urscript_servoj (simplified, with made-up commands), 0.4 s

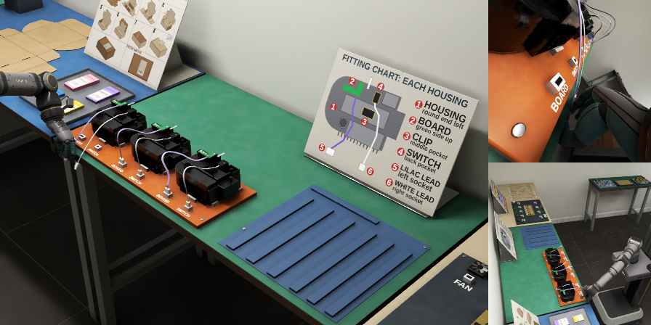R joints -42 84 -34 39 7 89 118, 512 167 -22, -16 -2 -99, -8 -100 3, 8, tips 14 25 91, 15 54 92, 6 36 62. Torso joints 551. Base. Camera -292 -1432 1079, 57 61 -55, 73 -69 -1
servoj([-0.7343, 1.4619, -0.5986, 0.6816, 0.1176, 1.5606, 2.0589])
rq_move(231)
set_thumb([0.014, 0.025, 0.091])
set_index([0.015, 0.054, 0.092])
set_middle([0.006, 0.036, 0.062])
set_torso([0.551])
set_base([0.000, 0.000, 0.0000])

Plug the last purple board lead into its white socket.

rq_move(242)
set_thumb([0.014, 0.025, 0.090])
set_index([0.015, 0.049, 0.091])
